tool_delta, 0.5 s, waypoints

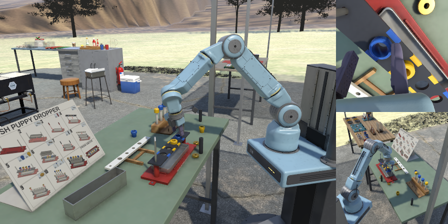R 49 484 1088, 22 96 16, 58 1 -82, 49. Camera 596, -1 33 94, 100 2 0

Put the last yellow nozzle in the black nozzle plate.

R571480413
